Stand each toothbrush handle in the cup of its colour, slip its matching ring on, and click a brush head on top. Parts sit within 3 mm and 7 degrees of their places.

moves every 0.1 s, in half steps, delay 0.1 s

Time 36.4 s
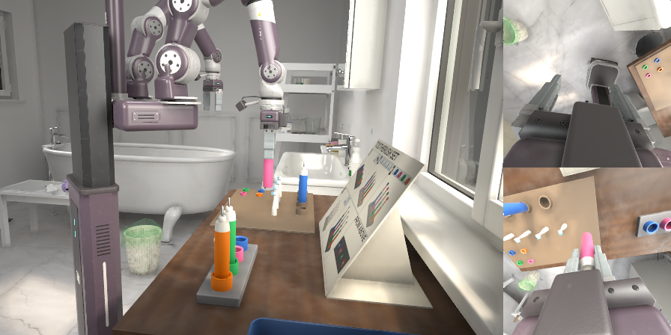C511 R514542508500600501486501401027e490420511 L459515674500600500556500417094e424412635

R467516392
R468514394
R468514394
R469516392
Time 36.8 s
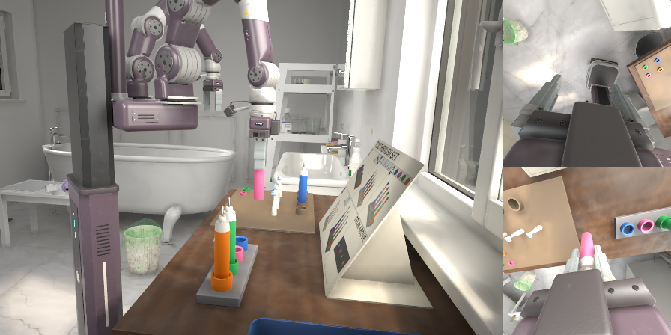C511 R507545485500600501485501401027e487423496 L459515674500600500556500417094e424412635

R469516392
R467516392
R467516392
R467518396
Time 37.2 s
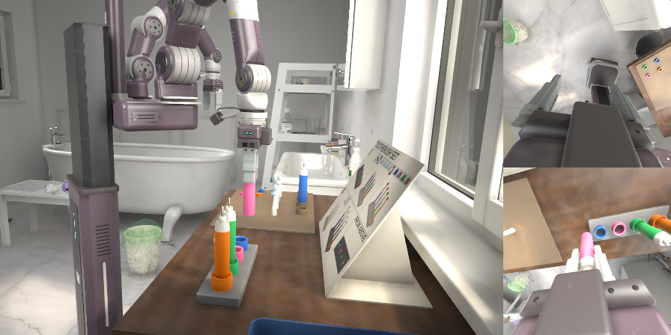C511 R500549460500600501485501401027e482429481 L459515674500600500556500417094e424412635

R470520408
R476520424
R485522453
R491522478
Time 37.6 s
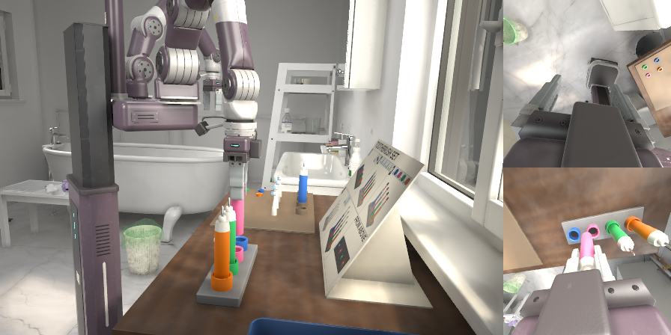C511 R495553444500600501485501401027e478436472 L459515673501600501556500417094e424412635

R495514491
hold
hold
hold
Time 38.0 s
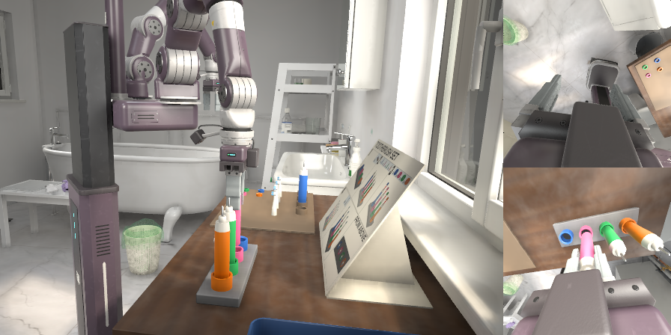C511 R494556443500600500485500401027e478438470 L459515674500600501556500417094e424412635

hold
hold
R498498504
hold
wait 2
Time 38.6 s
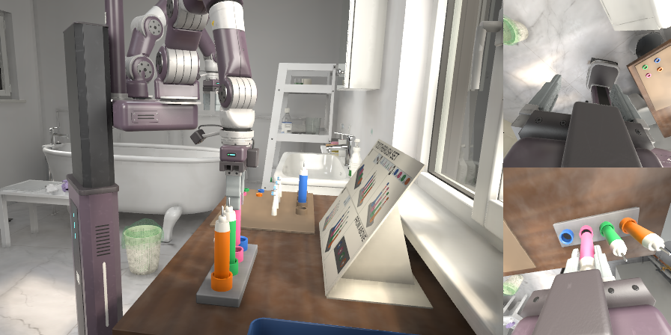C511 R494556443500600500485500401027e478437471 L459515674500600501556500417094e424412635

R499508502
R498518504
R498522504
R499520502
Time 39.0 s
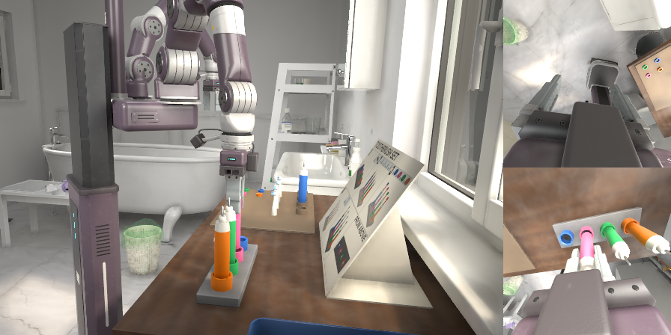C511 R494560443500600500485500401027e479440469 L459515674500600501556500417094e424412635

R499518502
R497516501
R497516501
R497516501
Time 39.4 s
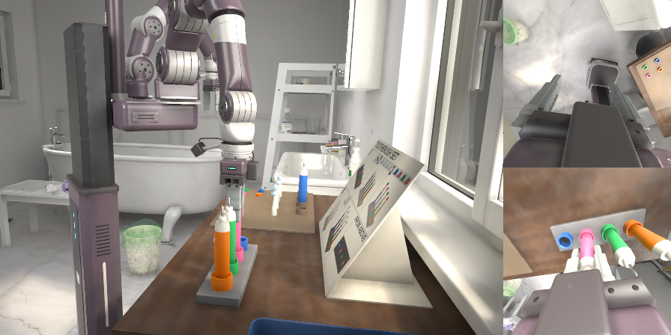C511 R494564443500600500485500401027e480444468 L459515674500600501556500417094e424412635

hold
hold
hold
R497498501500500500516
hold
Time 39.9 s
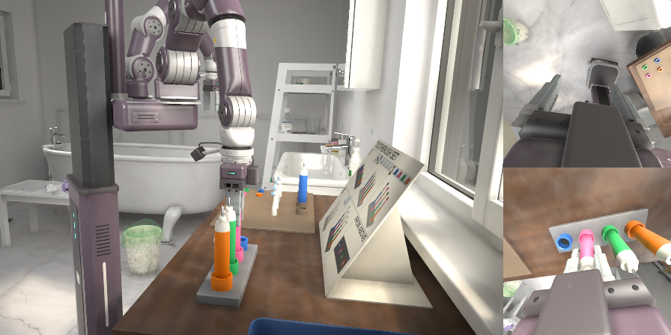C511 R494565443500600500485500401027e480445467 L459515674500600501556500417094e424412635

hold
R499498502
R512494503
R532488502
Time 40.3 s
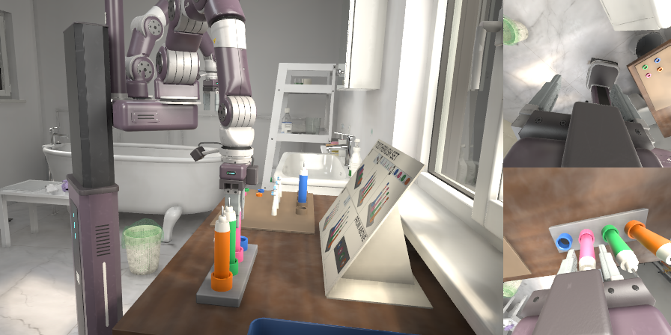C511 R495565443500600500485500401043e481445468 L459515674500600501556500417094e424412635

R551482513
R563476534
R565472559
R559472581
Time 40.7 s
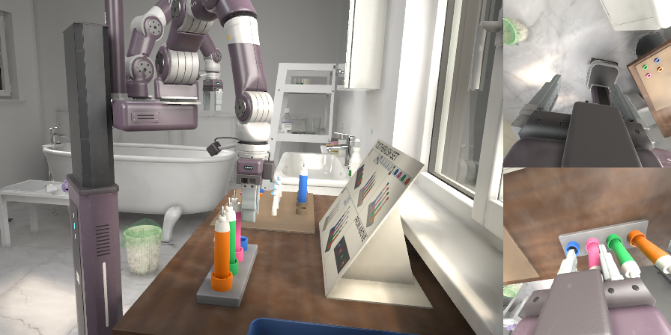C511 R506561448499600500485500401043e489442474 L459515673500600501556500417094e424412635

R550474595
R543474600
R538476602
R534478602
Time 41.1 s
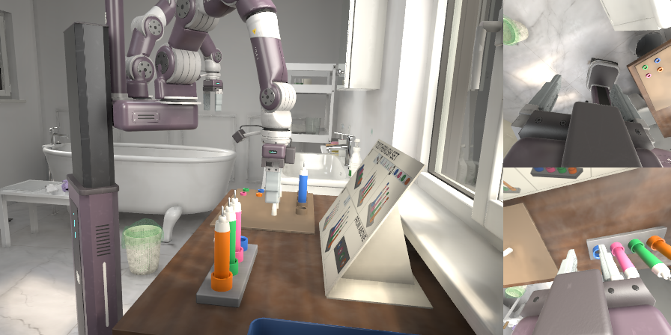C511 R518556468500600500485499401043e496435488 L459515674500600501556500417094e424412635

R532478606
R532478606
R530480605
R530480605
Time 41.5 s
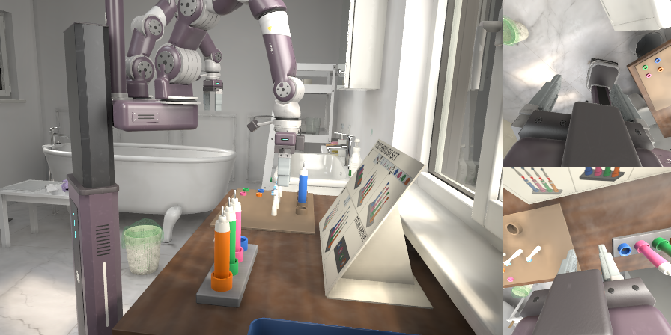C511 R527552493500600500485500401043e500431504 L459515674500600501556500417094e424412635

R529480607500500500500
R528482604
R530482605
R530484605
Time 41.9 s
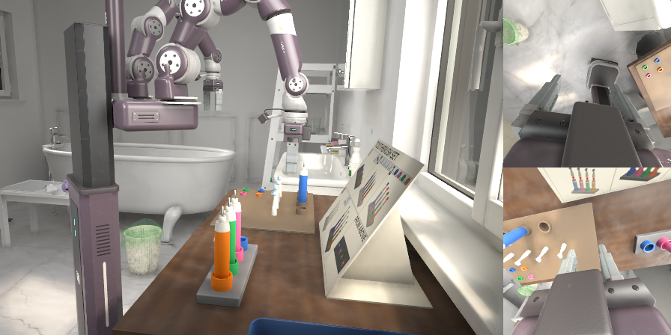C511 R534548516500600499485499401043e503428519 L459515674500600501556500417094e424412635

R532486606
R532488606
R534492607
R532496606
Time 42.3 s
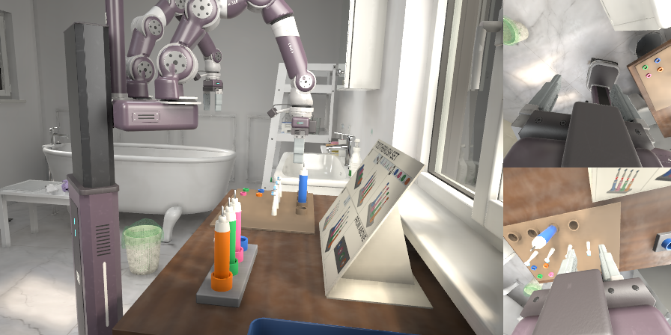C511 R541546539500600499485499401043e505430533 L459515674500600501556500417094e423412635

R531500599
R526504581
R518510560
R507516532
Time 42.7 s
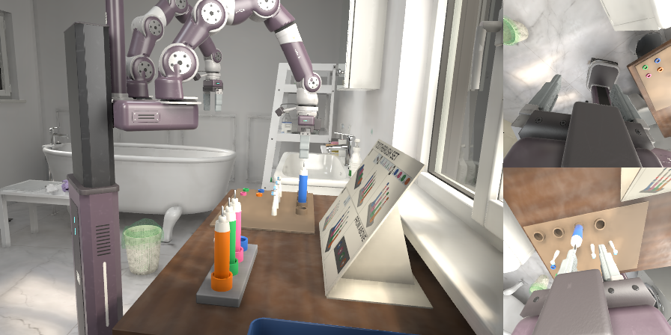C511 R547547557499600499485499401043e507434544 L459515674500600501555500417094e423412635

R502514510
hold
R498500499
hold
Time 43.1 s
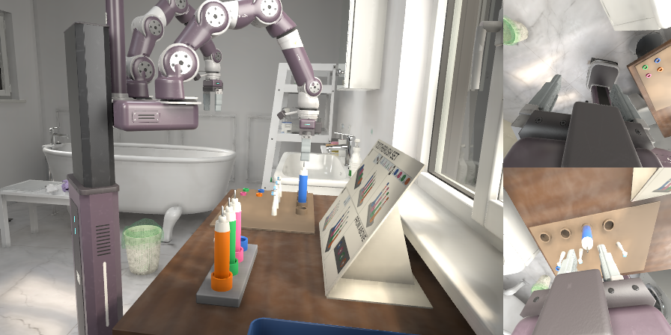C511 R548549558500600500485500401043e508436545 L459515674500600501556500417094e423412635

hold
R498522499
R498548499
R498568499
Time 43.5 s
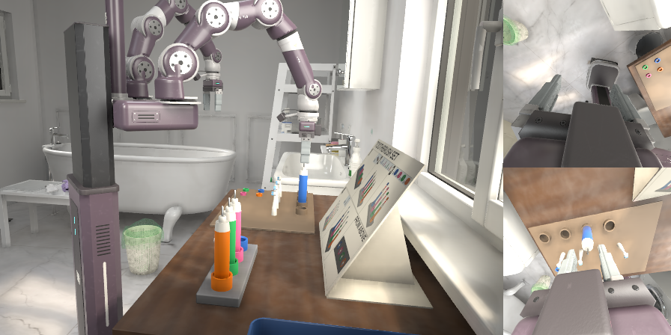C511 R548554558500600500485500401043e510440545 L459515674501600501556500417094e423412635

R496574498
R496564498
R498546499
R498522499
